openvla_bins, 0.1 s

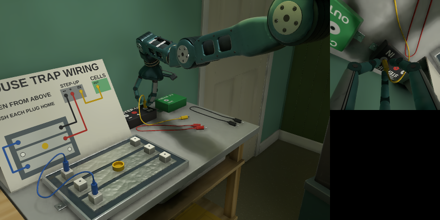R -78 -37 1183, -20 94 26, -50 13 -86, 26, tips 0 -21 152, 18 10 153, -19 11 153. Camera 510, 0 -92 -40

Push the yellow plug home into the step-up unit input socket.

128 128 127 135 119 115 44 128 128 128 128 128 128 128 128 128
